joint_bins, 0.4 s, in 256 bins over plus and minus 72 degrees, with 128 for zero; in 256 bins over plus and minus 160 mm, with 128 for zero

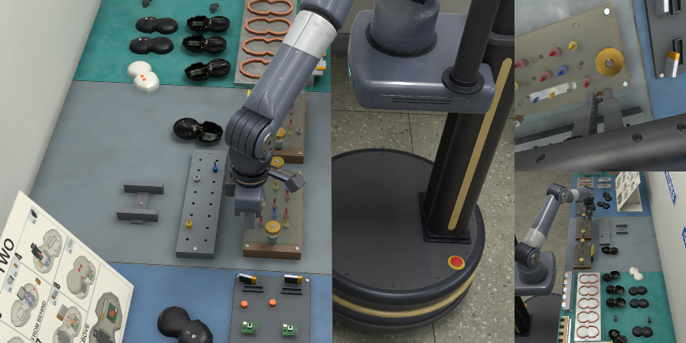R joints -59 65 51 0 63 60, 375 521 862, 0 1 -100, 2 100 1, 10. Torso joints 528. Base. Camera 318 1344 1902, 4 -67 -74, -100 -6 0

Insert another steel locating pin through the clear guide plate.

128 127 128 128 129 128 50 128 128 128 128
